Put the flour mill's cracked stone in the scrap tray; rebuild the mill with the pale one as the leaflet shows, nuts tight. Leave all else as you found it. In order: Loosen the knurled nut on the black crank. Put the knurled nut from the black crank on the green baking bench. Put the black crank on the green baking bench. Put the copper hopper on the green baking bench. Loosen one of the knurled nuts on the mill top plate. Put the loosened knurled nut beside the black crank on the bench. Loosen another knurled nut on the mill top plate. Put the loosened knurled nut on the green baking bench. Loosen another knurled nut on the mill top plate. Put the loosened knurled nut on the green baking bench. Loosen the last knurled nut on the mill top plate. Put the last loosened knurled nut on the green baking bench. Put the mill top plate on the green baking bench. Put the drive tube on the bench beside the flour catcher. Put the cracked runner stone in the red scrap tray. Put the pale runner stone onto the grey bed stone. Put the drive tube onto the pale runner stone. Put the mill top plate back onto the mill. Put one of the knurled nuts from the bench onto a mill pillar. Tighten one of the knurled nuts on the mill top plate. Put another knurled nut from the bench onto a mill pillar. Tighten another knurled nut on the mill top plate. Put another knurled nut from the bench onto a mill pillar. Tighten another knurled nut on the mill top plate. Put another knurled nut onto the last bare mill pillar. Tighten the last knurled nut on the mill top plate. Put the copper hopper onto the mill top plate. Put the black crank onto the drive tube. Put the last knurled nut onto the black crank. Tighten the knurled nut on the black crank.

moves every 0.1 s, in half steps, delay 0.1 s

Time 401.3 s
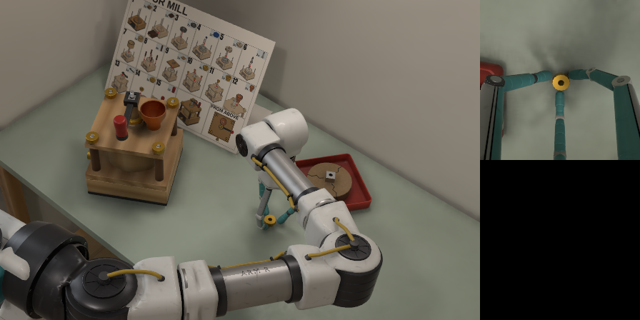C548 R541816490500600500400500508029t500481699i519511700m481511700e559730400

Rt500502499i497498499m503499499
Rt500507498i492495497m507496497
Rt500510497i488493495m511494495
hold
hold
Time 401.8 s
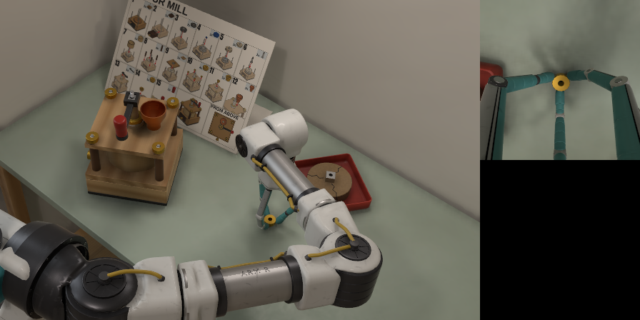C548 R541816490500600500400500508023t500484699i517509699m484509699e559730400

R496494499500498500500m510494497
R496478499500492500500
R497458500500484500500
R498428499500474500500
R498404499500464500500e504458495
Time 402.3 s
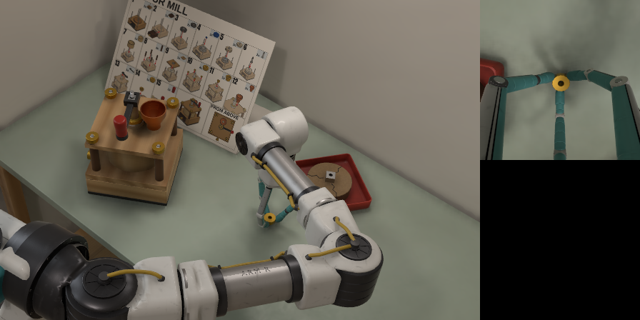C548 R541814490500600500400500503023t500484699i516509699m484509699e559729400

R498376499500454500500e502446497
R497358500500448500500e500440500
R494348501500442500500e498438499
R492344501500440500500
R482344504498440499500
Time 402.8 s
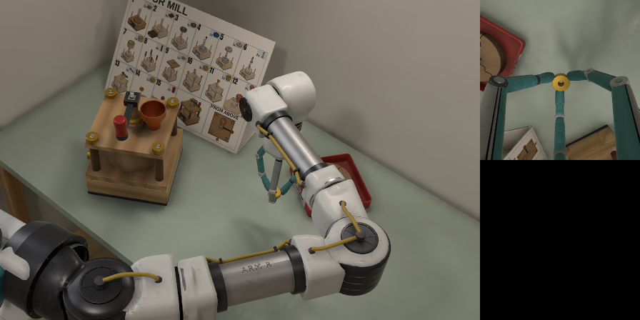C548 R541788490500600501405500470022t500484699i516509699m484509699e559718399

R467346510498440499500
R443358520498440499500e479440542
R420372530500438500500e471438556
R396392539500438500500e462430564
R381410546499440502500e452428574
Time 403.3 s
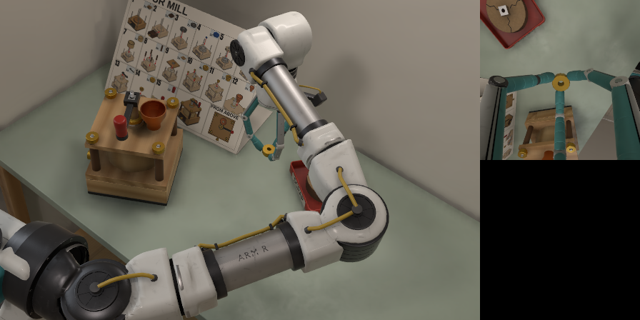C548 R533757493500600500428500431022t500484699i516509699m484509699e556705406

R368430549498440499500e446438579
R362440551500440500500e437436580
R359448552500440500500e433446580
R359452552500440500500e427454580
R359454554500440500500e421468586
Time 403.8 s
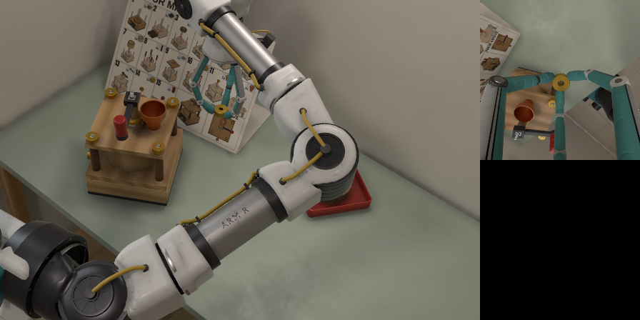C548 R505741504500600500466500406022t500484699i516509699m484509699e543690423

R358454553502440501500i489495496e418476583
R358460553502440501500e413486582
R359472552502442501500e407488580
R372498547500444500500
R390526540500450500500
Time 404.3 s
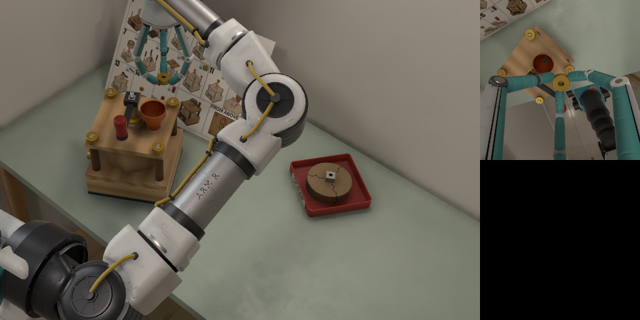C548 R475733516500600500511500401023t500484699i516510699m484509699e524683442

R421550528502458501500
R450560517502466501500
R474556508502472501500e498532516
R486546502502480501500
R493528500502488501500i490493496m511495496
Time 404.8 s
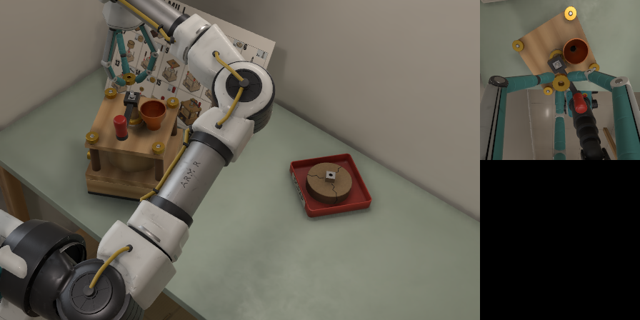C548 R459742522500600500541500409022t500484699i516510699m484509699e514689452

hold
hold
hold
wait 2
R497500500500496500500
R499502504498488499500
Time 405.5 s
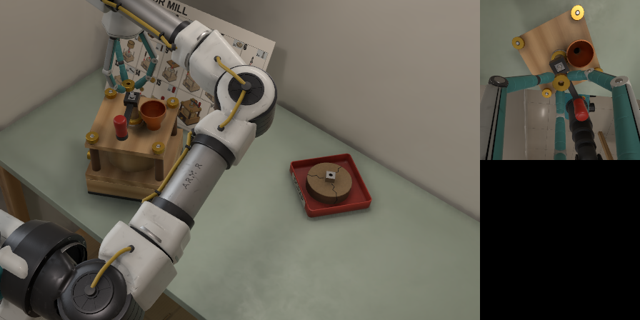C548 R458746522500600500546500411022t500484699i517509699m485510699e515691452

R500506507498482499500
R500508507500478500500i488494496m510494497
R500510507500476500500
R501508508501476498500
R501508508501476498500
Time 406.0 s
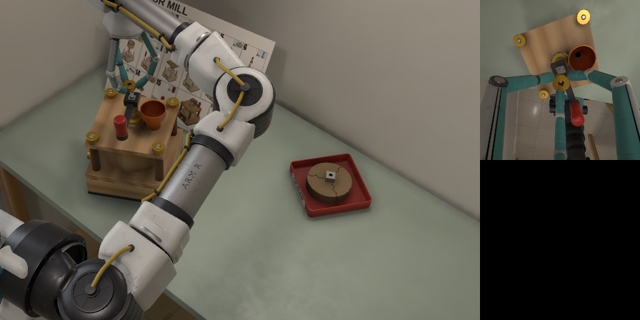C548 R459748524500600500557500418023t500484699i516510699m484509699e515693453

R500508507500478500500
R499510504500484500500
R499510502
R497510500
R497510498
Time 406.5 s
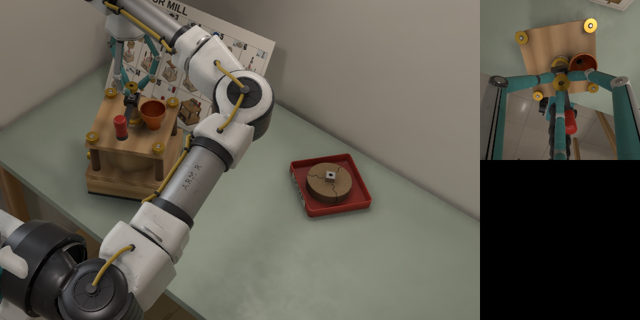C548 R459750525500600500568500426023t500484699i516510699m484509699e515696454

R497510498
R498510499
R498510499
R498510499
R496510499e501500498
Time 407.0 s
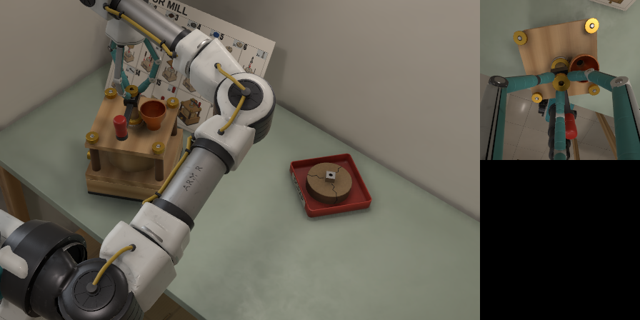C548 R459753525500600500568500427022t500484699i516510699m484509699e515697454

R496510499e501500498
R497506498e500500500
R497498498t500510497i486493496m513493496
Rt500511496i485492495m514493495
hold
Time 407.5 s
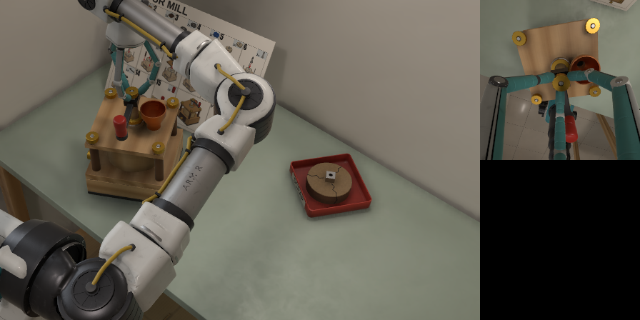C548 R459754525500600500568500426022t500484699i516510699m484509699e515697454

hold
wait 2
R497498498500546500500
R497498498500592500500t500512496i483491494m515491494
R498498499500626500500e499482494
R497498498500636500500i482493494m513490495
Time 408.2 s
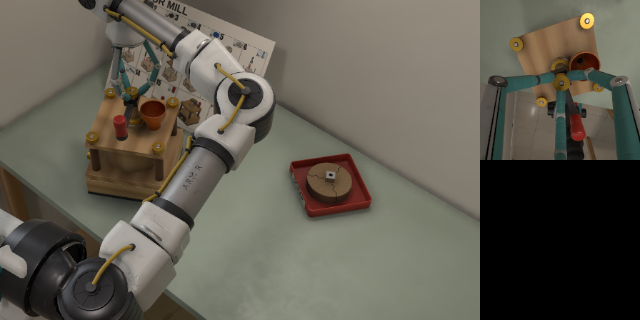C548 R459754525500600500549500413022t500485698i517509699m486510698e515696454

R497498498500638500500e498474493
R497498498500640500500
R497498498500640500500e495474494
R494498498500640500500e492472494
R494498498500640500500
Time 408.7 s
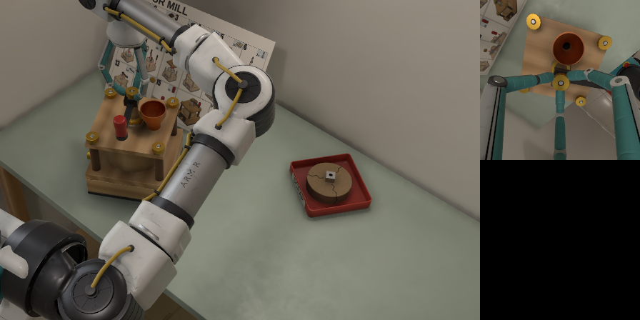C548 R460754525500600500451500413022t500484698i517509699m485509698e515691452

R494500498500640500500e490470493
R494498498500640500500
R493498500500638500500e486466492
R493500500500638500500
R493500500500640500500i484494495m514492495e482464491
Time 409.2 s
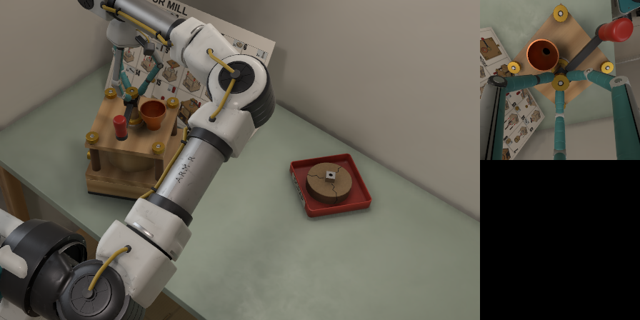C548 R460754525500600500400500499022t500484699i516509699m485508699e513684450

R493498500500640500500
R493498500500640500500e478460489
R493500500502638501500
R494500501502640501500e478462489
R494500501502640501500
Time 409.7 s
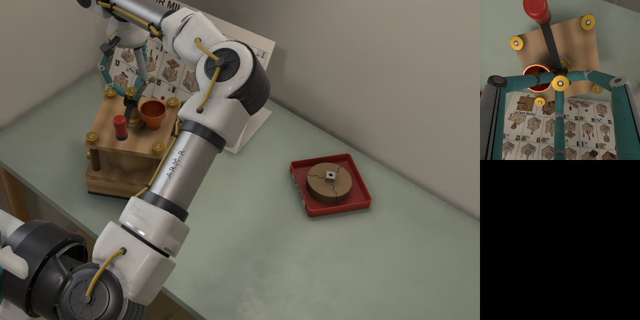C548 R460754525500600500449500586022t500483699i515509699m484508699e509675448

R493500502500640500500e468460489
R493500502500640500500
R493500502500638500500e463460490
R496500502500638500500t500513496i486492495m516492494
R496500502500640500500e457460488
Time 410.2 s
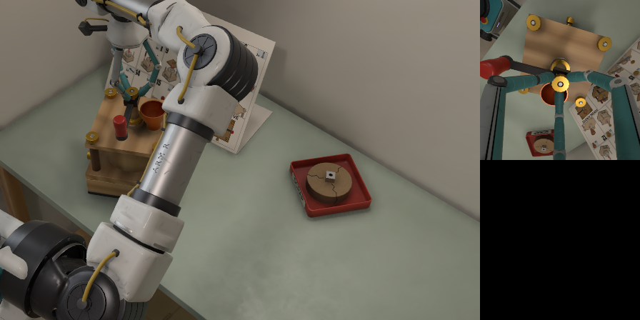C548 R459754525500600500549500587022t500484698i514510699m483508699e502666445

R496500502501640498500
R497500500501640498500e466474492
R497500500501640498500
R499500502500632500500
R497500500500592500500
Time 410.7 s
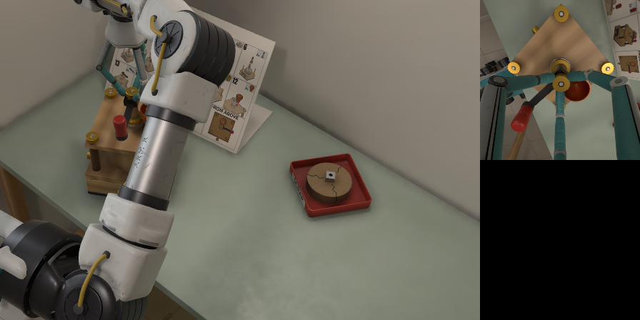C548 R459754525500600500600500502022t500485698i516510699m484509699e494659443

R497500500500548500500
R498500499t500509497i486493495m513492495
Rt500511497i485492495m515491495
Rt500512496i484491494m516490494
hold
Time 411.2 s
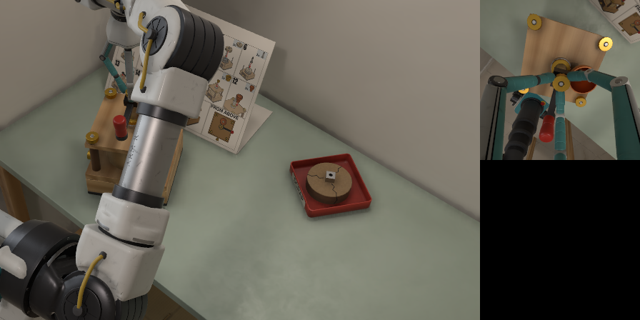C548 R459754525500600500592500461022t500485698i516510699m484510699e490657442

R498500499500500500500t500506498i492496497m508495497
Rt500500501i500500501m500500501
R498500499500474500500t500499500i501501500m499501500
R498500499501426498500t500499500i501501500m499501500e528520509
R498500499501384498500t500498499i501501499m498501499
R498498499500360500500t500498500i502501500m498501500e552542514
R498496499500352500500t500498500m498501500
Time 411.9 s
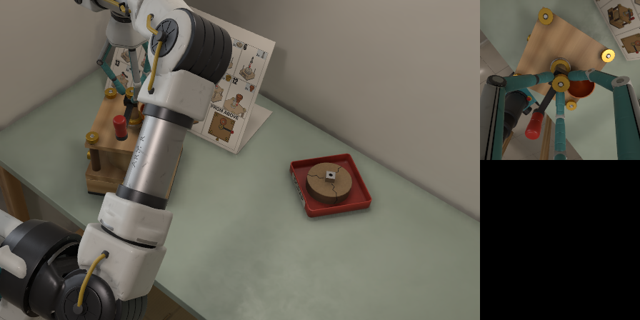C548 R459755525500600500600500495027t500482699i518511699m482511699e494659443

R498498499500352500500t500496500e548548516
R498498499500352500500t500497500i501500500
R497498498500352500500t500497500i501500500e538548516
R498498499500350500500t500498501i501500500
R498498499500350500500i501500500e529544514
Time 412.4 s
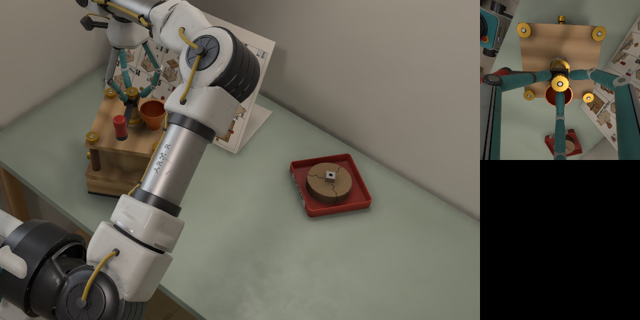C548 R460754525500600500549500587033t500478698i520512699m480512699e505669446

R498498499500350500500
R497498498500350500500
R497498498500350500500e521546516
R498498499500352500500
R498498499501352498500e514536511
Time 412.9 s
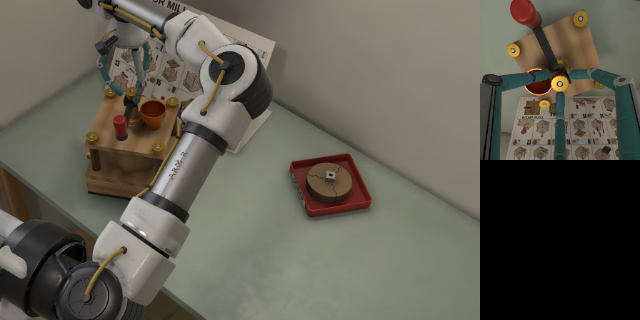C548 R460754525499600500443500582035t500476699i521512699m480512699e511679449

R496498499501352498500
R496498499501350498500
R496498499500350500500e510542513
R498498499500350500500
R498498499500352500500e507532510
